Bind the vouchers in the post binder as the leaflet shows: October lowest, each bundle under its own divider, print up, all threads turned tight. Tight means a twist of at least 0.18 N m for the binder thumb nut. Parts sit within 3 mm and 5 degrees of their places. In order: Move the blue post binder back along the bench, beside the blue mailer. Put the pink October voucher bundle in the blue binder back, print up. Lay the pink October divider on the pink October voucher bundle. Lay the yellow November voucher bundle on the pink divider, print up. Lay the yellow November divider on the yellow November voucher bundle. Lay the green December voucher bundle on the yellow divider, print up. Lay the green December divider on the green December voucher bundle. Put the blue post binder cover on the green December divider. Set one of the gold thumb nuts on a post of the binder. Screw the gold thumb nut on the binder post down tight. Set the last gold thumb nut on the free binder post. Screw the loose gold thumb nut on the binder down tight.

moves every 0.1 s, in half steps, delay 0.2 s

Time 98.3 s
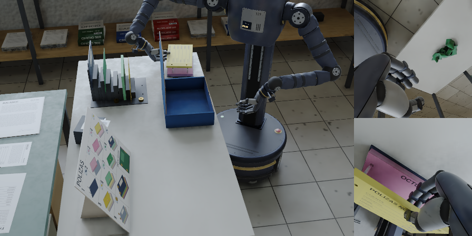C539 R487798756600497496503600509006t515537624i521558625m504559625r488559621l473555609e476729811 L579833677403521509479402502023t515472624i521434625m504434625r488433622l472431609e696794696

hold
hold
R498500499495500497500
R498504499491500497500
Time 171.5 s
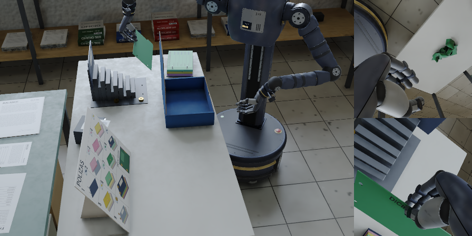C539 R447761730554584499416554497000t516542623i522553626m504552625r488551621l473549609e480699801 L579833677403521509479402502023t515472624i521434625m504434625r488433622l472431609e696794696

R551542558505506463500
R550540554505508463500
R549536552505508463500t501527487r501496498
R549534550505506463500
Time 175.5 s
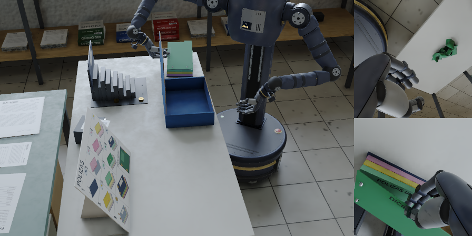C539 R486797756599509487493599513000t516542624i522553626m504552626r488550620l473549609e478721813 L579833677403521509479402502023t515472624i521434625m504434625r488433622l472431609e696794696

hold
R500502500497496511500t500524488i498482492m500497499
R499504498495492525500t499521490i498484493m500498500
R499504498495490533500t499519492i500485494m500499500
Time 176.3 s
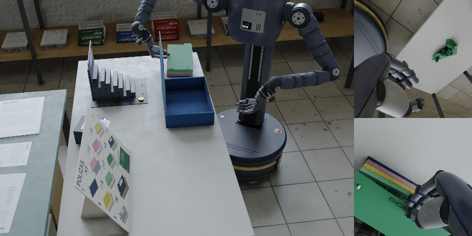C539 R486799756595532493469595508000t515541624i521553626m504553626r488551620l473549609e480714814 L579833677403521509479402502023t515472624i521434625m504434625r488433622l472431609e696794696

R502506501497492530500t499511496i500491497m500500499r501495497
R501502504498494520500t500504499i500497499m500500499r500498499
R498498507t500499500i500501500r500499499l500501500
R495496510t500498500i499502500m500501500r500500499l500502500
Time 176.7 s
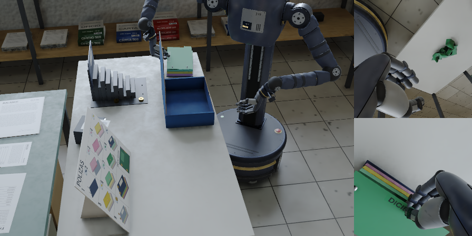C539 R486801756586552498448586502000t515541624i521554626m504554627r487553621l473549609e483706816 L579833677403521509479402502023t515472624i521434625m504434625r488433622l472431609e696794696

R494498514t499497500i500504500m500503500r500502499l500504500
R492498521t499497499i500505500m500505500r500504500l499505500
R489500526t499494500i500505499m500507499r500506500l499510500
R489500531t500496500m500505499r500505501
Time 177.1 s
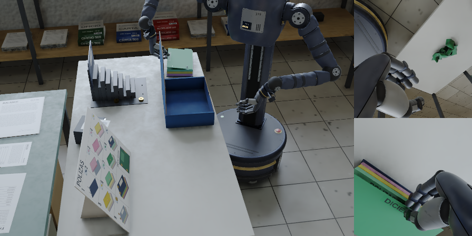C539 R485801759585553498447585501004t515538624i521557626m504556626r487555621l473551609e485704817 L579833677403521509479402502023t515472624i521434625m504434625r488433622l472431609e696794696

R489500533m500502499l499507501
R487498527r500502501l500505501
R485498519
R490498509
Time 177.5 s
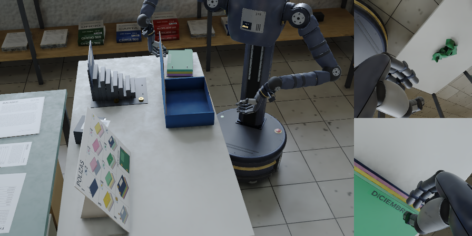C539 R482801765585553498447585501013t515534624i521561625m504561625r487560622l472561609e486702818 L579833677403521509479402502023t515472624i521434625m504434625r488433622l472431609e696794696

Rt500499500
hold
hold
R496474499t500497500i500502500m500502500r500503500l500502500
R486446496501500502500
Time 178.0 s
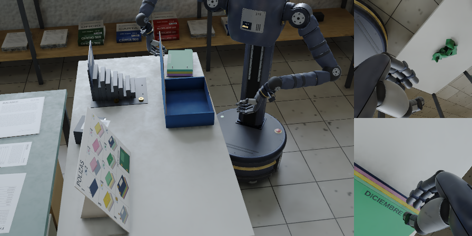C539 R481800767585553498447585501013t515533624i521561625m504561625r487561622l472564610e487701819 L579833677403521509479402502023t515472624i521434625m504434625r488433622l472431609e696794696

R468436476505498511500
R450442455510494518500
R439454437512492526500e477506467
R432466427513492529500e466518456
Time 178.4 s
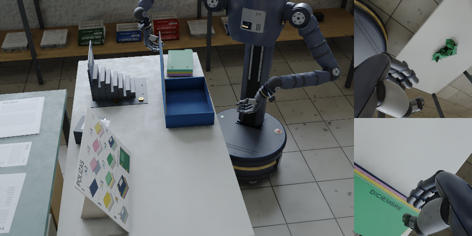C539 R476790764582557501443582503018t515530624i521563625m504563625r487564622l472565610e489698819 L579832677403521509479402502023t515472624i521434625m504434625r488433622l472431609e696794696

R431470425512492532500e464526457
R431468425510492533500e463532453
R433462426509492535500e470520449
R434460428505492536500e478496442
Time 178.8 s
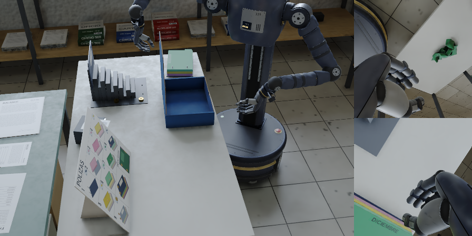C539 R461783749567573511426567505018t515530624i521563625m504563625r487564622l472566610e483701811 L579833677403521509479402502023t515472624i521434625m504434625r488433622l472431609e696794696

R435456430502492535500e490468434
R435454430500492535500
R437452430497490537500
R435450432494490535500
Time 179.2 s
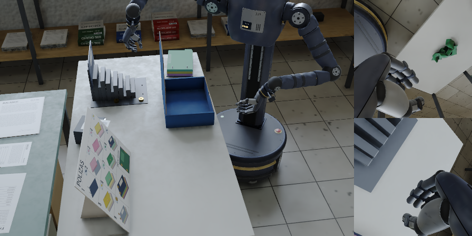C539 R446775734546587518411546503018t515530624i521563625m504563625r487564622l472566610e478700798 L579833677403521509479402502023t515472624i521434625m504434625r488433622l472431609e696794696

R434448436492492534500
R433448439490494535500
R433446439487494533500
R434446441484494530500
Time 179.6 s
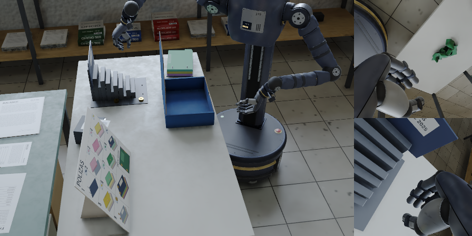C539 R431765720521596516403522496018t515530624i521563625m504563625r487564622l472566610e479693785 L579833677403521509479402502023t515472624i521434625m504434625r488433622l472431609e696794696

R432446443484496528500
R431446446481498527500
R430444444480498525500
R429446446479498521500
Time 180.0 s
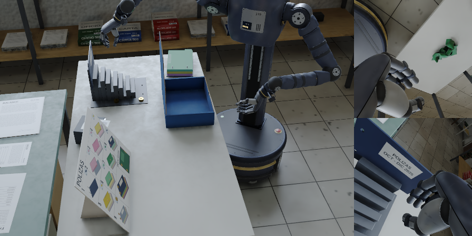C539 R416754707500600506400501492018t515530624i521563625m504563625r487564622l472566610e480690776 L579833677403521509479402502023t515472624i521434625m504434625r488433622l472431609e696794696

R430452448481498519500
R433466453484498515500
R448496468488498510500
R464524486
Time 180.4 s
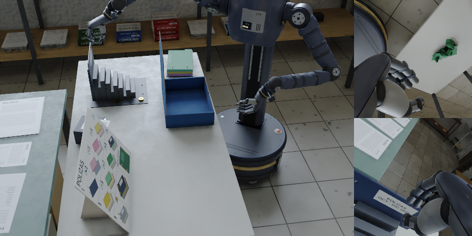C539 R399743693486598491402485492018t515530624i521563625m504563625r487564622l472566610e480693764 L579833677403521509479402502023t515472624i521434625m504434625r488433622l472431609e696794696

R482522497
hold
hold
hold
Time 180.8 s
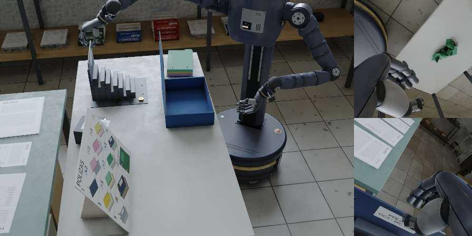C539 R394747691484598488402483492018t515530624i521563625m504563625r487564622l472566610e479697761 L579833677403521509479402502023t515472624i521434625m504434625r488433622l472431609e696794696

hold
R498500501
R498508501
R499520502
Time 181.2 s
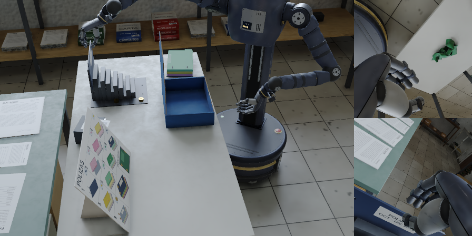C539 R394746691484598488402483492018t515530624i521563625m504563625r487564622l472566610e479697761 L579833677403521509479402502023t515472624i521434625m504434625r488433622l472431609e696794696

R499528502
R498526501
R500522500
R502520499
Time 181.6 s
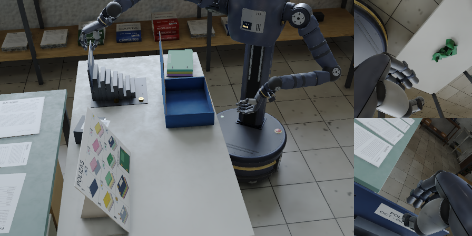C539 R394751692484598488402483492018t515530624i521563625m504563625r487564622l472566610e478698761 L579833677403521509479402502023t515472624i521434625m504434625r488433622l472431609e696794696

R502516499
hold
hold
Rt500503500i500496500m500496500r500495500l500495500
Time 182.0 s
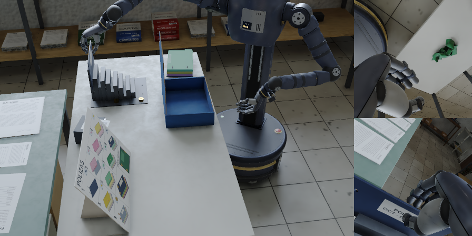C539 R394755691484598488402483492018t515530624i521563625m504563625r487564622l472566610e478699761 L579833677403521509479402502023t515472624i521434625m504434625r488433622l472431609e696794696

Rt500504500m500495500r500494500l500494500
Ri500495500m500495500r500494500l500494500
Rt500503500i500495500m500495500r500494500l500493499
Rt500503500i500495500m500495500r500494500l500494500
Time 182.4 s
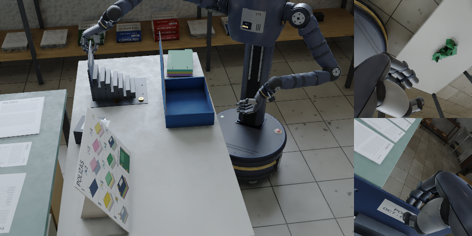C539 R394755692484598488402483492011t515533624i521560625m504559625r487559622l472561610e478699761 L579833677403521509479402502023t515472624i521434625m504434625r488433622l472431609e696794696

Ri500495500m500495500r500494499l500495500
Rt500503501i500495500m500495500
Rt500503501r501499499
Rt500505499i500497499m500499499r501498499l500496500
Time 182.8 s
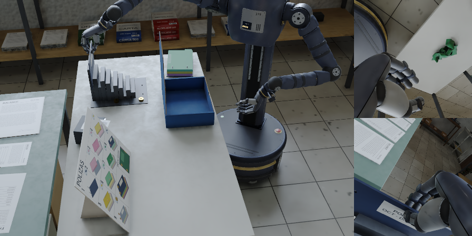C539 R394755692484598488402483492003t515536624i521554626m504554626r487553622l472554610e478699761 L579833677403521509479402502023t515472624i521434625m504434625r488433622l472431609e696794696

Rt502517493i500492496m501496497r501497499
Rt503527487i499486493m501493495r500496498
Rt503528486i499485493m501492496r501496498l501498499
Rt503529486i499484493m500491496r501495498l501497499
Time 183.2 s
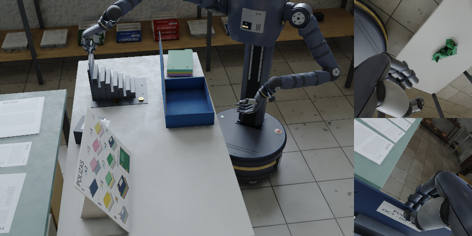C539 R394755692484598488402483491000t515538624i521552625m505552625r487553622l472551610e478699761 L579833677403521509479402502023t515472624i521434625m504434625r488433622l472431609e696794696

R500500500498500501500r501496498
hold
Rt505529486
hold
R501496502
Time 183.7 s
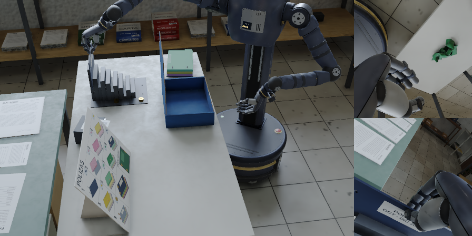C539 R394755691484598488402482491000t515538624i517551625m503552625r488552621l472550610e478699761 L579833677403521509479402502023t515472624i521434625m504434625r488433622l472431609e696794696

R501474502
R501448502
R504426499499498496500
R509424501501494491500
R522440512503492482500
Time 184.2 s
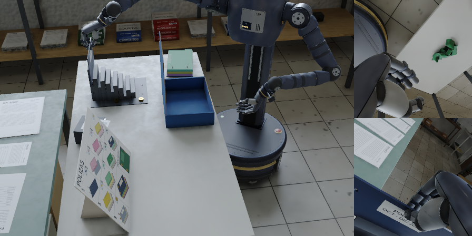C539 R394748692484598488402483491000t515538624i517551625m503552625r488552621l472549609e478698762 L579833677403521509479402502023t515472624i521434625m504434625r488433622l472431609e696794696

R539466526505496475500i503481491r500499500
R559500543504506474500t503527487
R573526555507514475500
R580540561509516474500e503484566
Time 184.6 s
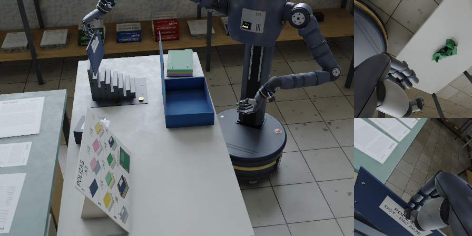C539 R400738695498599490401497487000t516539624i518553625m504551625r488550620l473548609e479695764 L579833677403521509479402502023t515472624i521434625m504434625r488433622l472431609e696794696

R580544561508516470500t502527487i501482492m501493497r500499500e502492562
R580548561506514467500
R576548563506512465500
R574550563505510463500
